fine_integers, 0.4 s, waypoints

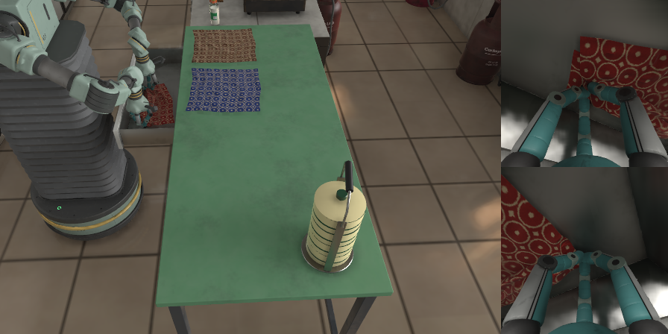R 396 -107 695, 0 -4 -100, -87 -49 2, 0, tips 0 -9 145, 3 2 143, -7 5 143. L 398 166 696, 1 4 -100, 86 -50 -1, 6, tips 0 14 145, -1 0 143, -14 -9 144. Base. Camera 767 -1421 1847, 5 67 -74, 100 -7 1
39630,-10702,69492,26836,-15626,342,0,0,-851,14465,342,179,14337,-711,469,14345,39804,16607,69598,-26974,-15466,-430,571,0,1442,14542,-122,32,14321,-1446,-873,14418,0,0,0

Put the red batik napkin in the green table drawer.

39535,-10663,69531,26892,-15503,253,974,0,-1865,14570,1422,840,14497,-1521,861,14496,39797,16631,69569,-26885,-15545,-350,1547,0,2295,14545,1431,-821,14522,-1994,-1127,14520,11,-95,3
